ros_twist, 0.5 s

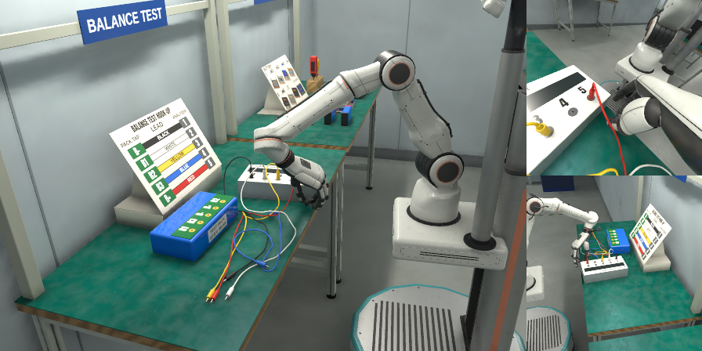R 483 69 44, 14 -25 -96, -95 -31 -6, 23, tips 22 60 176, 30 136 178, 5 73 178, -18 94 173, -39 97 155. Base. Camera 229 1411 756, 26 -87 -42, -96 -26 -5

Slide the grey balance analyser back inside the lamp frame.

twist: {linear: {x: 0.003, y: -0.003, z: -0.001}, angular: {x: -0.01, y: 0.00, z: -0.04}}
gripper: {position: 0.020}
thumb: {thumb_x: 0.001, thumb_y: -0.004, thumb_z: -0.001}
index: {index_x: 0.000, index_y: -0.017, index_z: 0.000}
middle: {middle_x: 0.000, middle_y: -0.008, middle_z: 0.000}
ring: {ring_x: 0.000, ring_y: -0.016, ring_z: 0.000}
little: {little_x: 0.002, little_y: -0.019, little_z: 0.000}
cmd_vel: {linear: {x: 0.000, y: 0.000}, angular: {z: 0.000}}
